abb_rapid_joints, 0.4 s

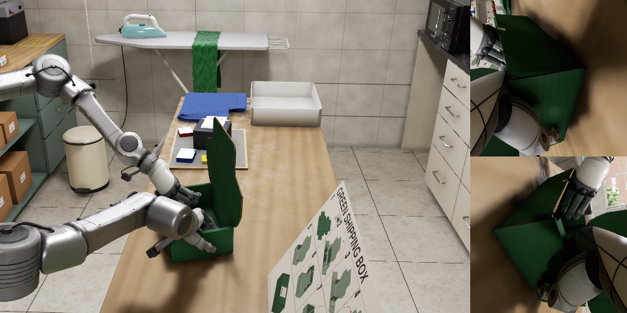R joints 75 48 -79 83 93 -27 -57, 818 -129 31, 60 3 -80, -1 100 2, 4, tips 17 42 132, 23 61 134, 7 63 136, -11 64 130. L joints 87 47 -113 83 -17 -11 56, 805 105 30, 79 13 -60, -9 99 10, 4, tips 17 -40 133, 25 -60 134, 6 -60 135, -11 -60 130. Torso joints 664. Base. Camera 626 -1158 792, 21 87 -44, 97 -23 1
T_ROB_R: MoveAbsJ [74.6,48.5,-78.7,83.2,93.0,-26.8,-57.2], vmax, fine, tool0;
T_ROB_R: g_MoveTo 3.8;
T_ROB_R: Set_thumb [17.3,41.8,131.9];
T_ROB_R: Set_index [23.5,61.1,133.8];
T_ROB_R: Set_middle [6.6,62.5,135.6];
T_ROB_R: Set_ring [-10.7,64.0,129.9];
T_ROB_L: MoveAbsJ [86.9,47.4,-113.4,83.1,-16.9,-10.8,56.0], vmax, fine, tool0;
T_ROB_L: g_MoveTo 3.7;
T_ROB_L: Set_thumb [17.0,-40.0,132.5];
T_ROB_L: Set_index [25.1,-59.9,133.6];
T_ROB_L: Set_middle [6.3,-60.0,135.4];
T_ROB_L: Set_ring [-11.1,-59.6,130.1];
Set_torso [663.7];
Set_base [0.0,0.0,0.0];

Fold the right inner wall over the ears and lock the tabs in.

T_ROB_R: MoveAbsJ [67.7,49.6,-78.9,89.5,56.5,-18.7,-36.3], vmax, fine, tool0;
T_ROB_R: g_MoveTo 0.0;
T_ROB_R: Set_thumb [18.3,70.8,118.4];
T_ROB_R: Set_index [22.4,48.8,129.1];
T_ROB_R: Set_middle [5.6,48.5,129.6];
T_ROB_R: Set_ring [-11.7,61.2,129.0];
T_ROB_L: MoveAbsJ [84.4,47.1,-111.5,82.7,-19.6,-12.8,54.9], vmax, fine, tool0;
T_ROB_L: g_MoveTo 0.0;
T_ROB_L: Set_thumb [20.2,-69.1,118.9];
T_ROB_L: Set_index [22.5,-45.9,127.7];
T_ROB_L: Set_middle [5.7,-50.5,129.8];
T_ROB_L: Set_ring [-11.1,-57.9,129.3];
Set_torso [662.8];
Set_base [-0.1,0.0,0.0];
